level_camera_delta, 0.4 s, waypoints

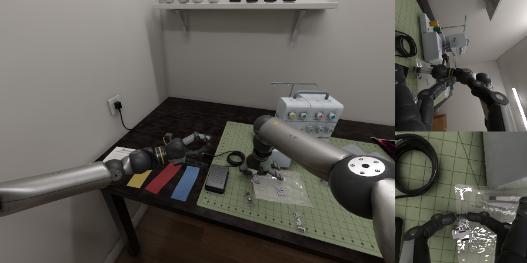R 242 589 565, 8 96 28, 99 -6 -9, 18, tips 0 -19 129, 23 103 129, 0 17 130, -23 103 129. L 32 390 522, 94 -8 33, -1 -98 -21, 18, tips 0 19 145, 23 -102 129, 0 -17 146, -23 -103 129. Camera 593, 0 55 84, 100 0 0

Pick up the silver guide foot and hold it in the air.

R501498496500486500501t500500500i500499500m500500500r500500500 L500500500500500500501t500500500i500499500m500500500r500500500
